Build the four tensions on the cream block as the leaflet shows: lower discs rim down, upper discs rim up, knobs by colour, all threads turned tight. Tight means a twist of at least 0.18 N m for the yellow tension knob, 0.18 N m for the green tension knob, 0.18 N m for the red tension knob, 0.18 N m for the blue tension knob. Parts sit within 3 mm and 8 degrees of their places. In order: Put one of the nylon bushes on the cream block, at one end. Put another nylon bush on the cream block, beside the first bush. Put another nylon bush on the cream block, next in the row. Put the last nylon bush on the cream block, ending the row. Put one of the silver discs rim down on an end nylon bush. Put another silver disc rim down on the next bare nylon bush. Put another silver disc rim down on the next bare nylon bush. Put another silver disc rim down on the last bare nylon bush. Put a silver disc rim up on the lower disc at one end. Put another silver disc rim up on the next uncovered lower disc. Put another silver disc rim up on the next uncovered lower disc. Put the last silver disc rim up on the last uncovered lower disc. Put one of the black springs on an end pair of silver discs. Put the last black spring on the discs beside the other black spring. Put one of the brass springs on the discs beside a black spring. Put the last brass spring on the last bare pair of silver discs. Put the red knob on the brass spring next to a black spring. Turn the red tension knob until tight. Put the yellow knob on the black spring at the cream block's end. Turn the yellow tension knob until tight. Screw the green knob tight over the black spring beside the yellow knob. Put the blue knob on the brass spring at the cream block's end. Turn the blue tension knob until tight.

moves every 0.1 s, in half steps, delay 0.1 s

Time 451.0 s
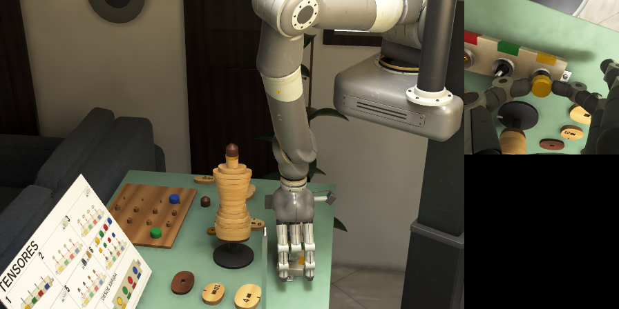C527 R534729580499600500506500400027t500473658i530595676m500524660r470595676e525569542

hold
R500498500500494500500
R500498500500484500500
R502498501500448500500
R502498501500412500500
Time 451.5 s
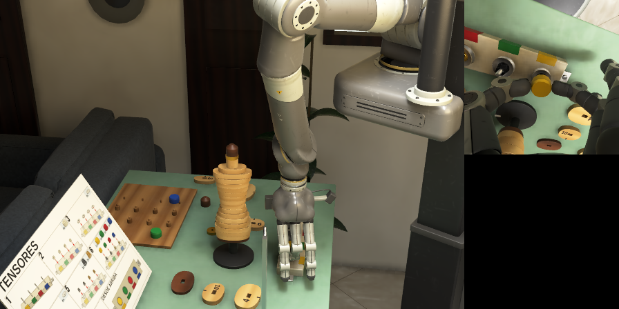C527 R534729580499600500512500401029t500472658i530595676m500524660r470595676e526569541

R500500500500398500500t500501500
R500500500500402500500e553532441
R500500500500440500500
hold
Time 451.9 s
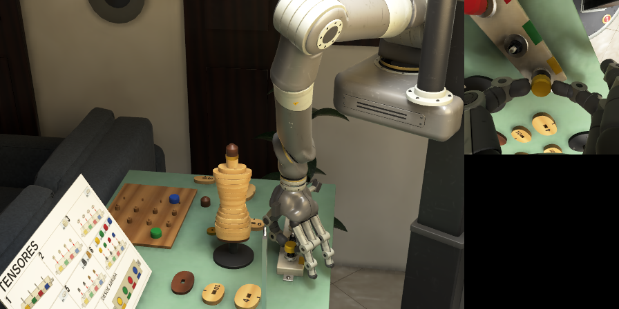C527 R534729580500600500575500433028t500472657i530595676m500524660r470595676e536575530

hold
Ri500529481m500496500r500530481
hold
Ri500525483m500499500
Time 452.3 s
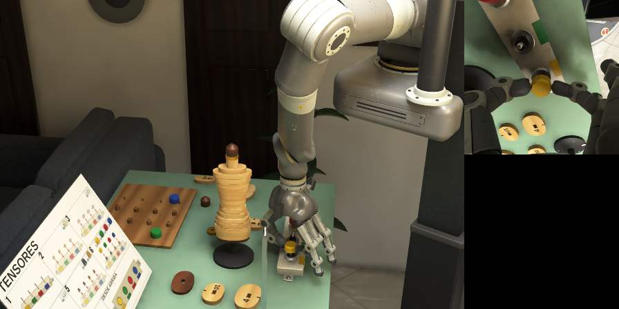C527 R534729580500600500580500440028t500473658i530599674m500524660r470600674e537576528

Rt500507498i500507495m500492496r500505495
Rt500513494i500495504m500482490r500496503
Rt500518491m500474485r500493506
Ri500492506r500492506
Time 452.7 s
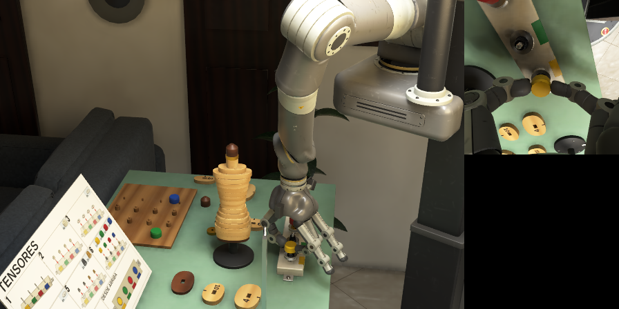C527 R534729580500600500580500439024t500474657i530622659m500522659r470621660e537576528

Rt500517492i500492506m500474486r500492506
R500498500500498500500i500492505r500492506
Rt500517492i500492505r500492505
Ri500492505m500474485r500492505
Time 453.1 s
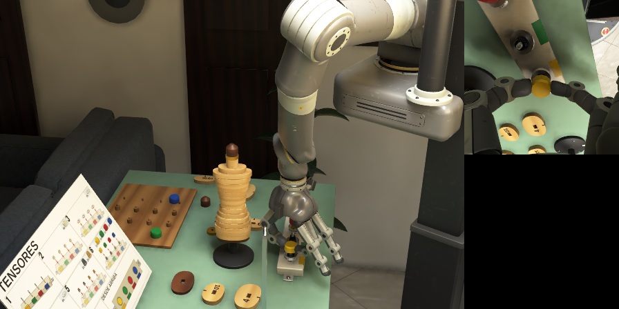C527 R534729580500600500580500440022t500475657i530612667m500521659r470612667e537576528

R500498500500504500500i500492505r500492505
R500498500500524500500i500492505r500492505
R501498498500544500500i500492504r500492504
R501498498500552500500i500492504r500495502
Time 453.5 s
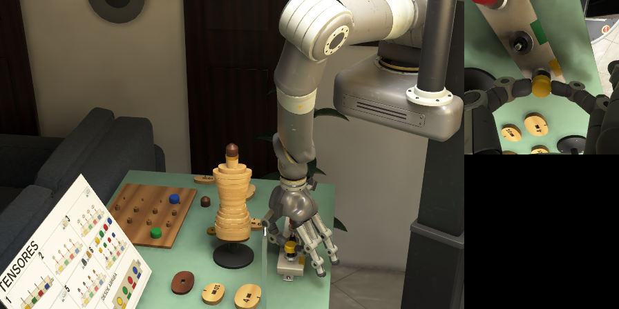C527 R534729580500600500575500434022t500476657i530603672m500521659r470603672e536575530

R500498500500550500500
R500498500500532500500r500496501
hold
hold
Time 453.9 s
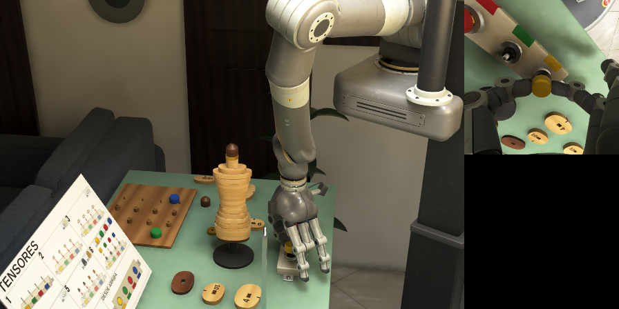C527 R534729580500600500550500413022t500476657i530596676m500521659r470597675e531572535

hold
hold
R503498499500522500500e492492510
R503498499500544500500
R500498500500552500500
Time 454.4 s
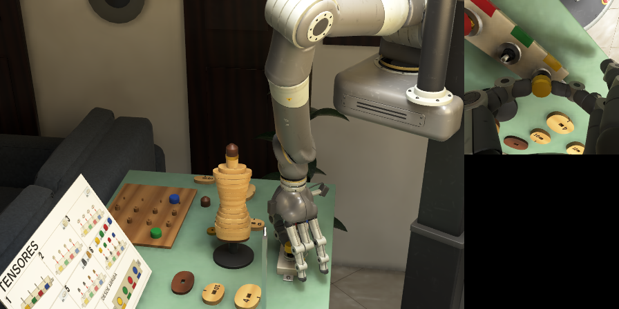C527 R534729580500600500544500410022t500476657i530595676m500521659r470594676e530572536

R500498500500548500500
R502498501498530499500e488492517
hold
hold
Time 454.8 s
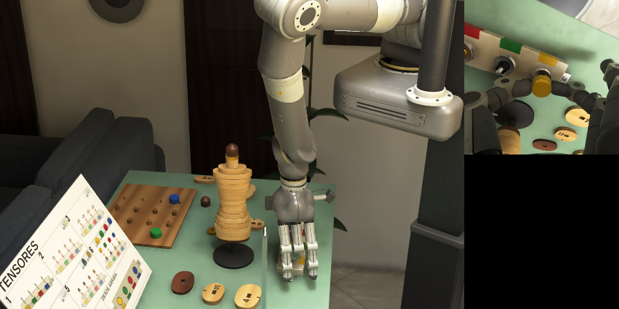C527 R534729580500600500514500401022t500476657i530595676m500521659r470594676e526570541

R500498500500502500500
hold
Rt500513494m500480489
Rt500504498m500492497
Rt500499500m500500501
Rt500498500m500501500
Rt500497500m500502500
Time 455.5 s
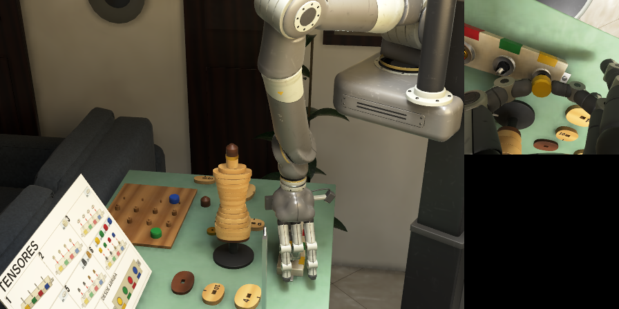C527 R534729580500600500514500401024t500475657i530595676m500522660r470594676e526569541

Rt500496500m500503499
Rt500495500i500514492m500505499r500514493
Ri500519489m500505499r500517491
Rt500498500i500523486m500503500r500521488
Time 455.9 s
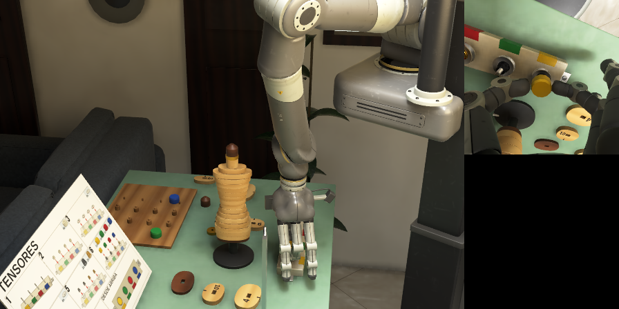C527 R534729580500600500513500401031t500471657i530597675m500525660r470596675e526569541

Ri500518488r500515490
Ri500511491r500512491
Ri500506495r500509493
R502496501i500503497r500507495
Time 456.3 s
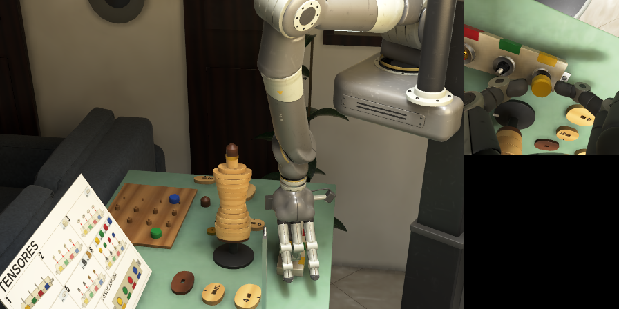C527 R534729580500600500513500401036t500469657i530621660m500529660r470618662e526569541

R502482501i500502498
R500468506500498500500
R500460534500494500500i500501499
R500458564500488500500r500501499
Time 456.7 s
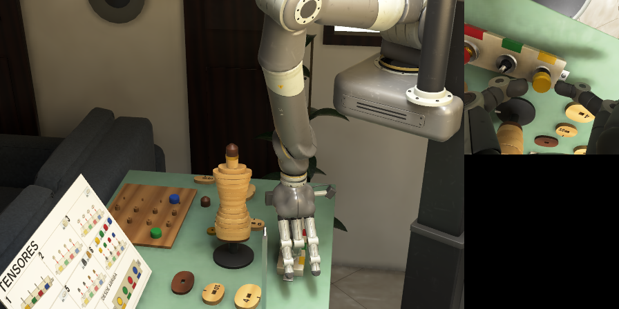C527 R534725580500600500513500401036t500469657i530624657m500529660r470624658e527565543

R495466585500484500500
R490478598500480500500r500502498
R482486604500478500500
R474492603500478500500
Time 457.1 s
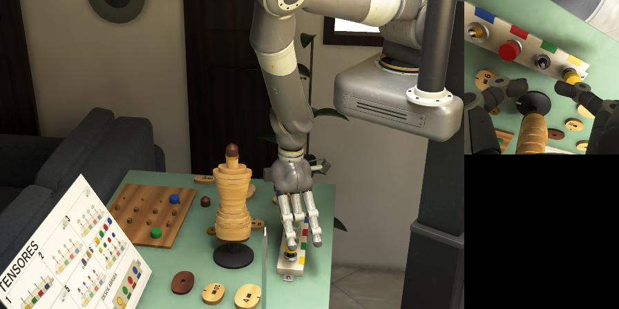C527 R533718598500600500525500403036t500469657i530625657m500529660r470623659e521562552

R463496597500478500500e460514569
R452500591502476501500
R438504584502476501500r500503497
R428506576502478501500
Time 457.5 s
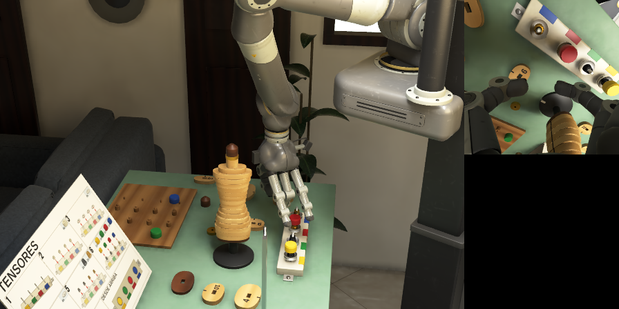C527 R525717620500600500543500410036t500469657i530625657m500529660r470623659e512564568

R419508566500478500500
R412510555500478500500e485514541
R405512545502480501500
R401516532502482501500
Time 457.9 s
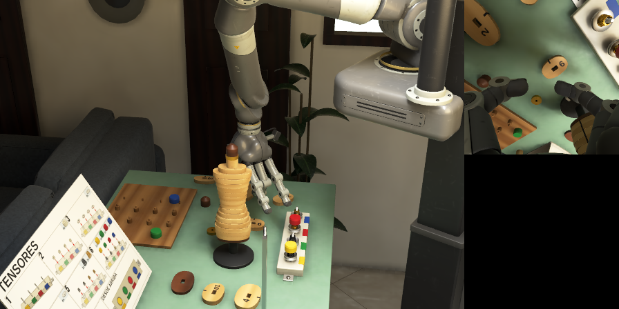C527 R508719635500600499558499419036t500469657i530625657m500529660r470622659e507566582

R398518523502484501500
R397518514501484503500
R398518499499482502500
R399518485499482502500
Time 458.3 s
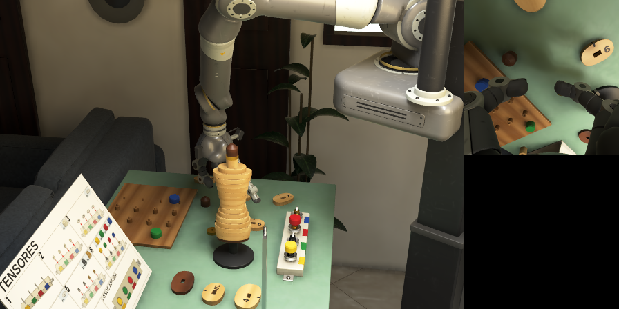C527 R485723640500600500569500427036t500469657i530625657m500529660r470622659e505574585

R403516467501482503500
R409514450501480503500
R420512433502476501500
R432508422500474500500e509528458
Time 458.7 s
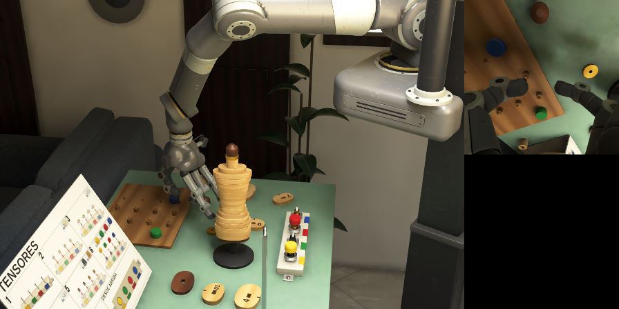C527 R464726634500600500579500438036t500469657i530625657m500529660r470622659e504584581

R444508418499474502500e511522457
R457510425501478503500
R472514443499484502500
R485516465499490502500
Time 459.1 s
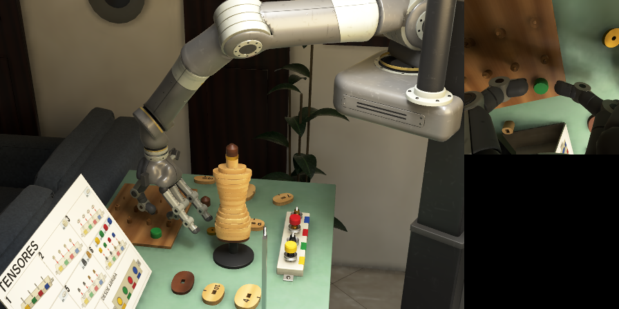C527 R451728616500600501589500454036t500469657i530625657m500529660r470622659e506590572

R495512485
hold
R500500500
hold
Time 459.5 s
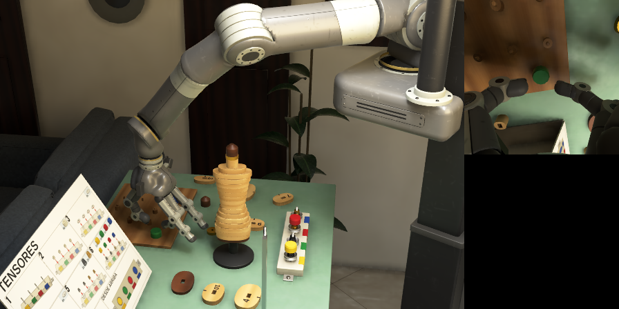C527 R449731612500600500591500458036t500469657i530625657m500529660r470622659e506592570

R499502502
R501516503
R501530503498498499500
R501536503
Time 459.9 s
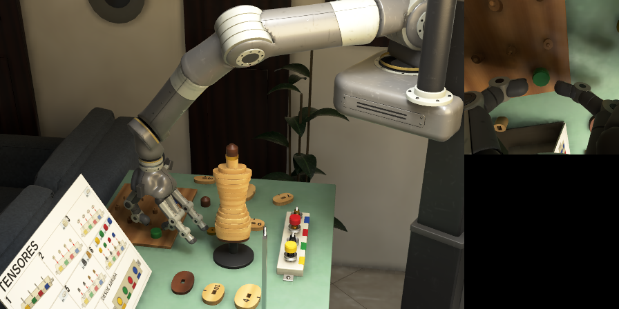C527 R449733612500600500591500458036t500469657i530625657m500529660r470622659e506594571

R500532500
R501520498
R500506500
hold
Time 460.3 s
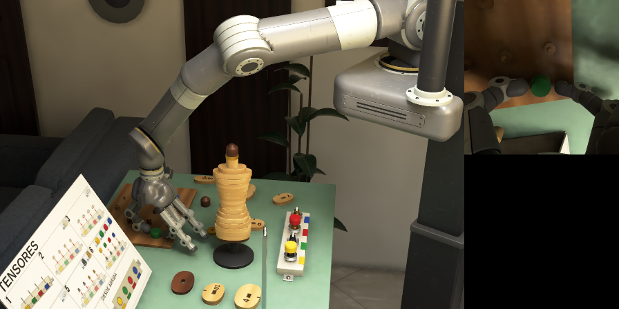C527 R449739612500600499591500459036t500469657i530625657m500529660r470622659e506599573

hold
Rt500504500m500496500r500502498
Rt500505500
Rm500495500
Rt500504501m500495501r500503497
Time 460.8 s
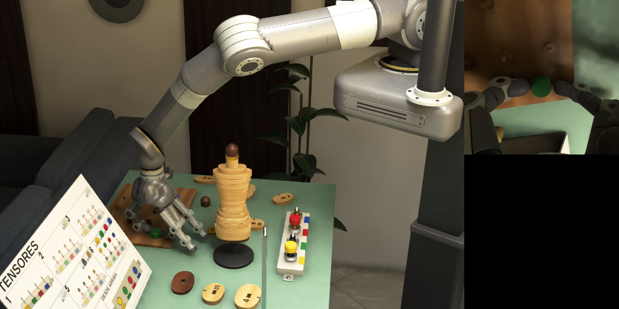C527 R449739612500600499591500459031t500471657i530625657m500526660r470622660e506599573

hold
Rt500498500m500499500
Rt500500499i500497503m500497498r500502498
Rt500501498i500493506m500495496r500497502
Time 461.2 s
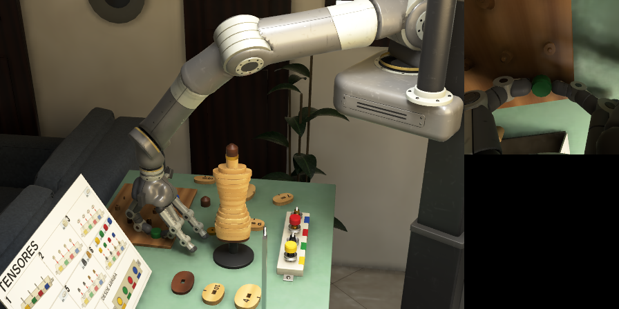C527 R449739612500600499591500459027t500473658i530625657m500524661r470621660e506599573

Ri500493506m500495497r500493505
Rt500504499i500492506m500495499r500492506
Ri500492506r500495503
Ri500492506r500499501
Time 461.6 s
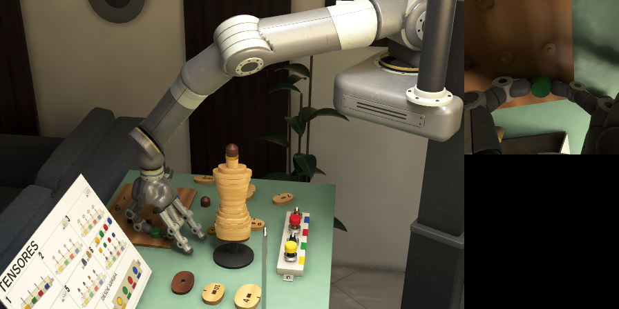C527 R449739612500600499591500459025t500473657i530617663m500522659r470609669e506599573

Rt500504499i500492505m500495498r500501500
R500498500i500492505m500494498
R500492500i500492505r500501499
R500482500i500492505r500498501
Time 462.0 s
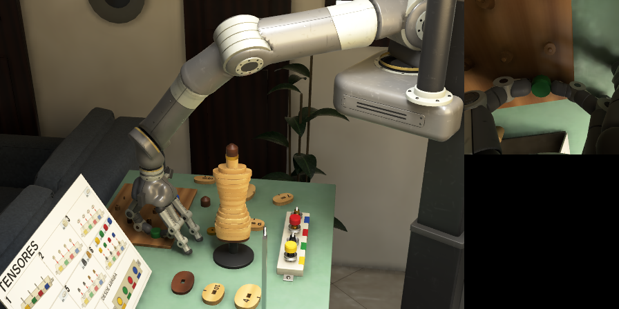C527 R449739612500600499591500459025t500474658i530607670m500522660r470608670e506599573

R500470500i500492505r500496502
R502462505
R506458519500496500500r500496502
R514458539500490500500i500499500r500495502
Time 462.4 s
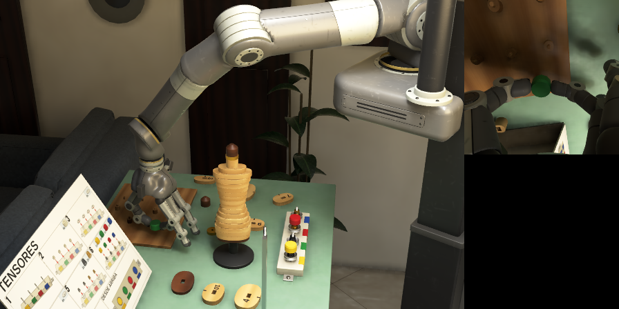C527 R449732613500600500591500459024t500474658i530599675m500522660r470604672e506594572

R528470563501484498500
R544482579501478498500r500495502
R561490579498474499500i500498501r500495502
R574492567498474499500
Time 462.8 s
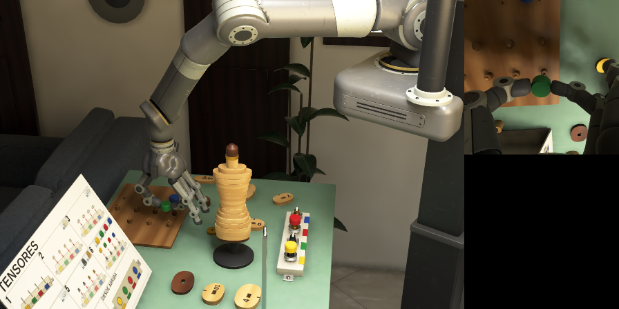C527 R456726627500600500596500473024t500474658i530598675m500522660r470599674e504585579

R589492549500476500500e500452542
R597490531500476500500
R600488517501478498500
R601488509501482498500
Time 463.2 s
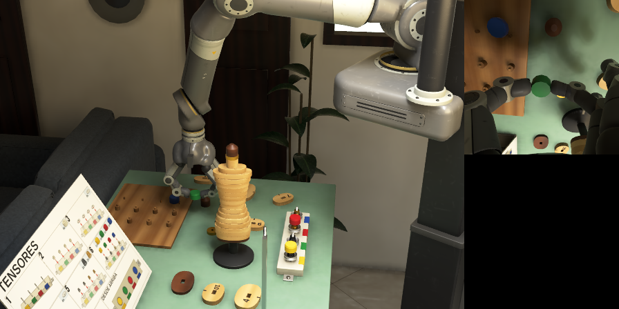C527 R476724637499600499600500492024t500474658i530596676m500522660r470595676e504573591

R603488499500484500500
R601488490500486500500
R596490481499490497500
R590492475499492497500e511474517
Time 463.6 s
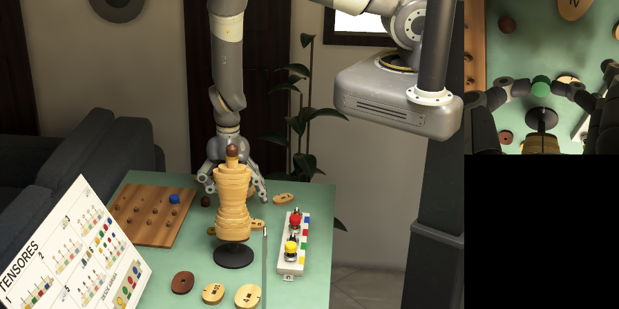C527 R499721636499600500600501503024t500474658i530596676m500522660r470595676e507560603

R586494461e503492463
R587494446e498506423
R583496436501502498500
R573500428500506500500
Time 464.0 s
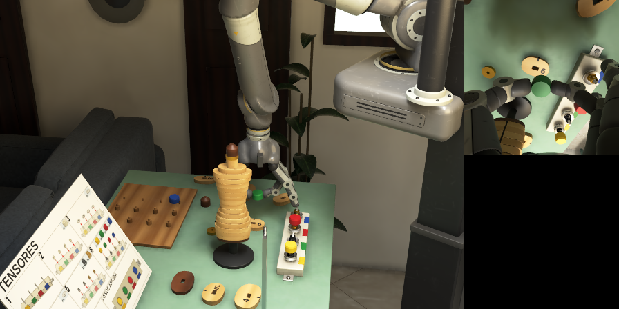C527 R518720626500600500600500506024t500474658i530596676m500522660r470595676e508557597

R562502422500508500500
R556506416501510498500
R548510413501512498500e525518396
R540512419500512500500
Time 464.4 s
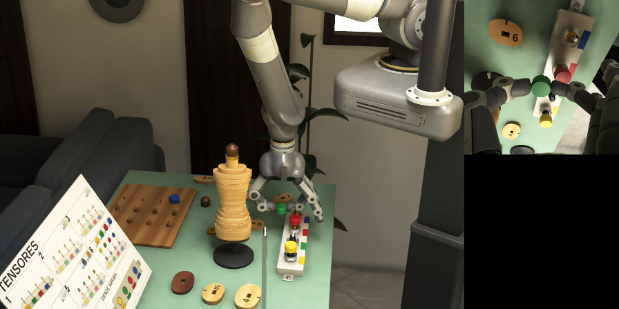C527 R531721608500600500600500499024t500474658i530596676m500522660r470595676e511561575

R529516438498510499500
R518520462498506499500
R509516482
R503506492500502500500
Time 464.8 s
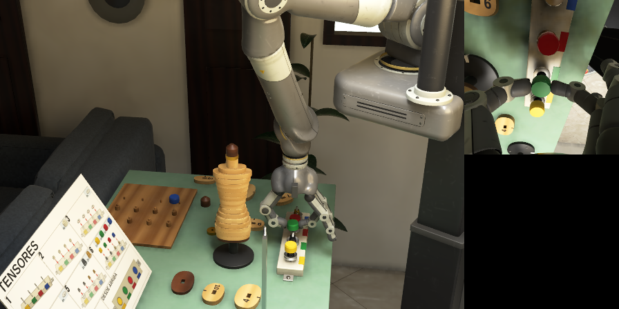C527 R537724596500600500600500492024t500474658i530596676m500522660r470595676e515566560

hold
hold
hold
R498500499
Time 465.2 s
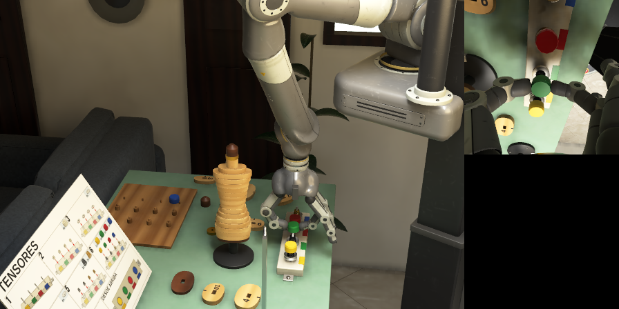C527 R537725596500600500600500491024t500474658i530596676m500522660r470595676e515567559

R496502499
R496504499
R500506500
R500508500
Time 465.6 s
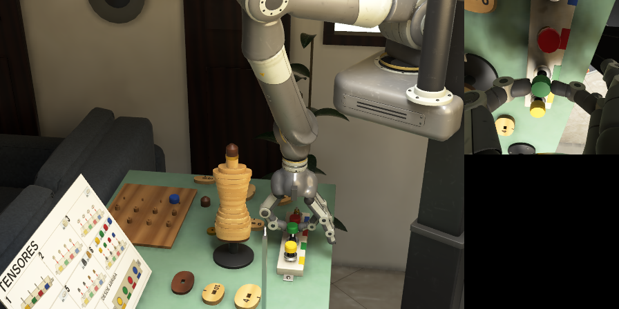C527 R537725596500600500600500492024t500474658i530596676m500522660r470595676e515567559

R500510500
R500510500
R502508501
R500506500
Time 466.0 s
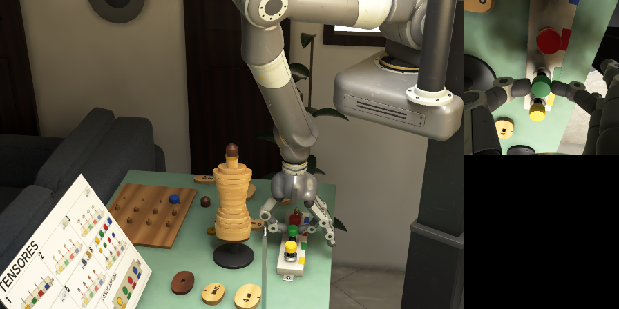C527 R537727596500600500600500492024t500474658i530596676m500522660r470595676e515569559

hold
R500498500
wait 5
R497500501500542500500
R497500501500584500500
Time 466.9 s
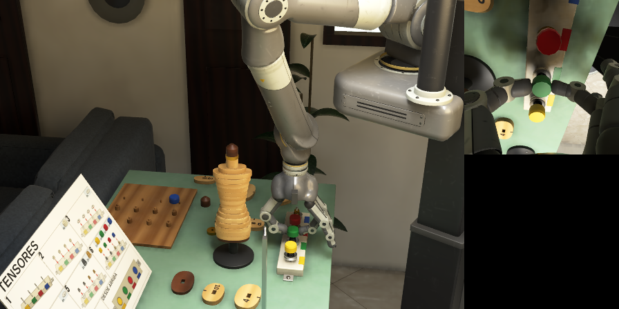C527 R537728596500600500600500492024t500475657i530596676m500523661r470595676e515570558

R499500502500598500500
R500500500500600500500
R498500499500600500500
R497500501498594499500
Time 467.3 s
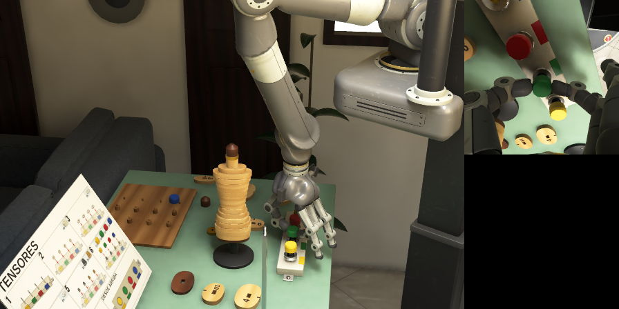C527 R537728596499600500571501430024t500475657i530596676m500523661r470595676e510567572

R497500501498558499500
hold
R497500501501502498500
hold
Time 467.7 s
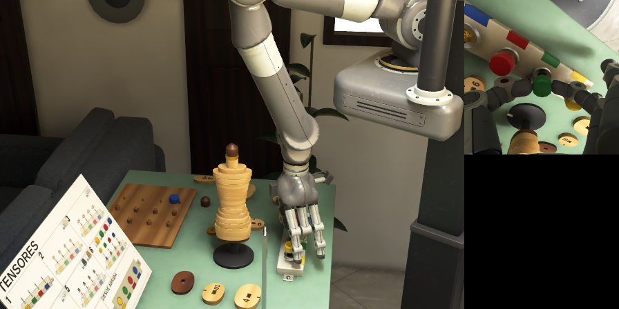C527 R537728595499600500533500406024t500475657i530596676m500523661r470595676e508566581

hold
R497500501500494500500t500501499i500499500m500494497
R497500501500482500500t500501500i500499500m500498499e504502482
R497500501500452500500t500499500i500501500m500501500e511506453
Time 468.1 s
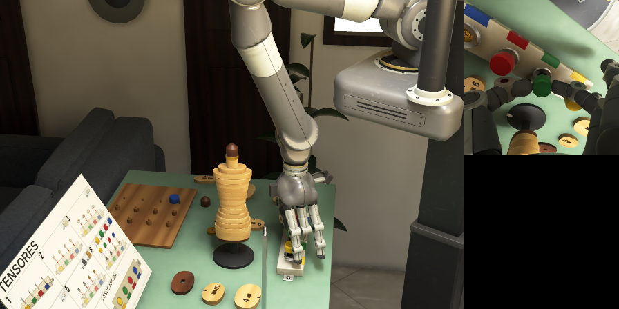C527 R537728595500600500534500406024t500475657i530596676m500523661r470595676e508565581

R499500502500424500500t500498500i500501500m500502500
R501500503500410500500t500497500
R501500503500406500500t500498500
R500500500500406500500t500499500
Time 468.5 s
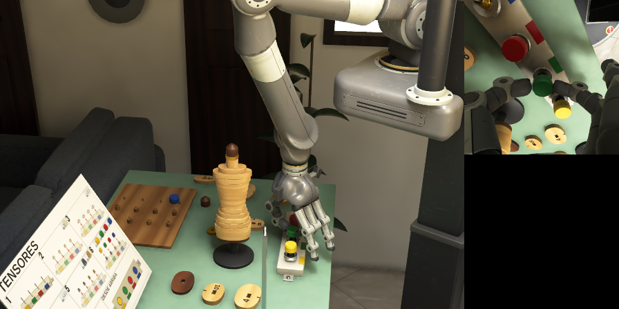C527 R537728596500600500576500435029t500473657i530596676m500526661r470595676e511567569

R500500500500410500500
R500500500499442502500
hold
hold
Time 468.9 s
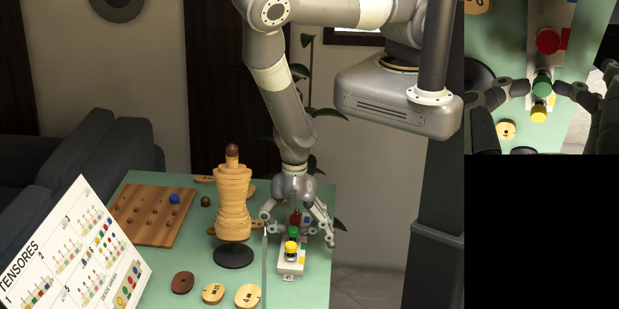C527 R537728595500600499600500491030t500472657i530596676m500526661r470595676e516571556

hold
R501500498500506500500t500503501i500526483m500499499r500529481
R503500499500516500500t500503500i500527482m500494498r500528482
R503500499500548500500t500507498i500518488m500488495r500518489
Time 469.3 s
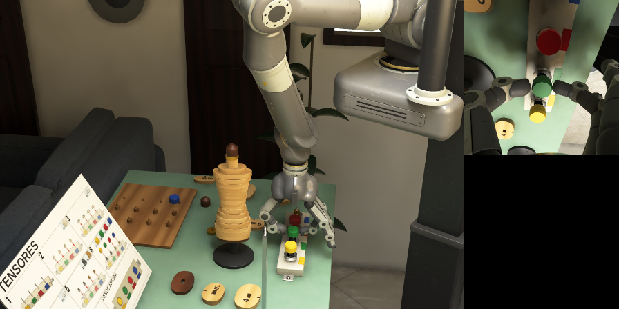C527 R537728596500600499600500490029t500473657i530600674m500526661r470600674e516571556

R502500501500580500500t500510495i500499500m500482491r500496503
R502500501501592498500i500492506m500484492r500492506
R500498500501594498500t500509496i500492506m500486493r500492506
R499498502500594500500t500508497i500492505m500488495r500492505
